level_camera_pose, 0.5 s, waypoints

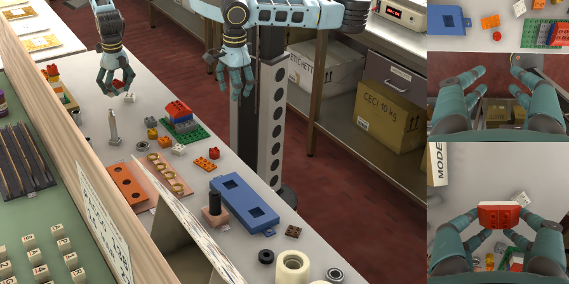R -317 823 1494, 0 100 0, 70 0 71, 58, tips 18 -36 131, 19 39 131, -19 17 128, -19 -18 128. L 43 704 1262, 0 100 0, -50 0 86, 40, tips 19 28 131, 19 -28 131, -19 -28 131, -19 28 131. Base. Camera 899, -1 57 82, 100 2 0
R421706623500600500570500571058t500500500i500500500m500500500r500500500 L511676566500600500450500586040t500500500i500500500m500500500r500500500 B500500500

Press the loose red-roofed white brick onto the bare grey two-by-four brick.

R421706623500600500570500571043t500516497i500476496m500495498r500506499 L511676566500600500450500586039r500500499 B524634501
